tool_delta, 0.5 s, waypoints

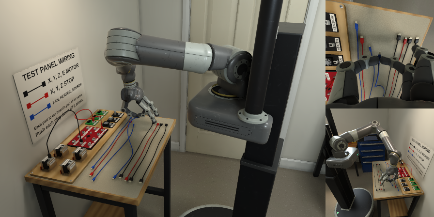R -136 633 1156, 13 99 6, 97 -12 -21, 0, tips 0 -13 158, 30 94 176, 0 10 160, -30 95 176. Base. Camera 694, 0 45 89, 100 1 0

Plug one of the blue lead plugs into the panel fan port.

R468461478504458499500t500511492i500500500m500481489r500500500 B500500500
